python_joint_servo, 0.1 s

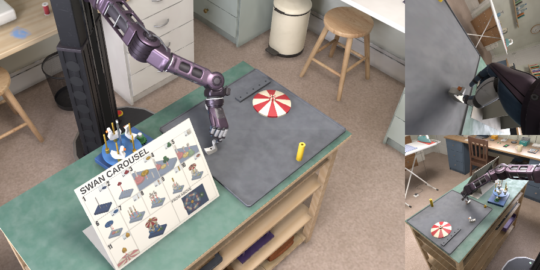R joints 70 47 -102 56 -134 64 -105, 543 -465 876, -26 -22 -94, 65 -76 0, 13, tips 13 21 104, 13 56 105, 6 36 62, -8 34 55, -18 33 50. Torso joints 751. Base. Camera 698 -1653 2197, -11 67 -74, 99 17 0
arm.servo_j([1.217, 0.816, -1.772, 0.972, -2.332, 1.117, -1.833])
arm.gripper.move(0.013)
arm.move_thumb(0.013, 0.021, 0.104)
arm.move_index(0.013, 0.056, 0.105)
arm.move_middle(0.006, 0.036, 0.062)
arm.move_ring(-0.008, 0.034, 0.055)
arm.move_little(-0.018, 0.033, 0.050)
torso.move(0.751)
base.move(0.000, 0.000, 0.000)

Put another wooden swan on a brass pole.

arm.servo_j([1.184, 0.783, -1.773, 0.911, -2.333, 1.079, -1.826])
arm.gripper.move(0.009)
arm.move_thumb(0.013, 0.022, 0.104)
arm.move_ring(-0.008, 0.035, 0.055)
arm.move_little(-0.017, 0.033, 0.050)
